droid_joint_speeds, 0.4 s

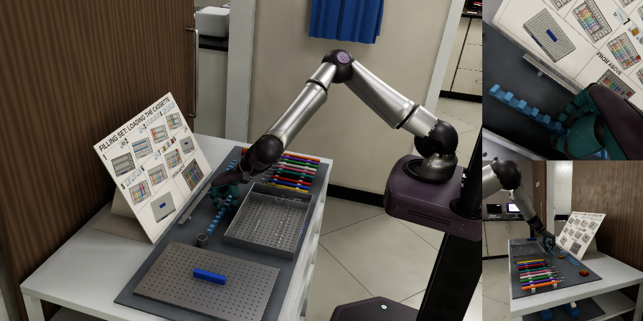R joints 0 63 58 91 -103 55 92, 565 325 885, 0 0 -100, 99 12 0, 10, tips 15 28 125, 15 64 126, 6 44 75, -10 40 66, -21 39 59. Torso joints 688. Base. Camera 58 1297 1646, 38 -79 -48, -89 -45 5

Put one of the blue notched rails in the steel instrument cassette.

[0.00, 0.00, 0.00, 0.00, 0.00, 0.00, 0.00, 0.99, 0.000, 0.017, 0.000, 0.000, -0.014, 0.000, 0.000, 0.000, 0.000, 0.000, 0.000, 0.000, 0.000, 0.000, 0.000, 0.000, 0.000, 0.000, 0.000]
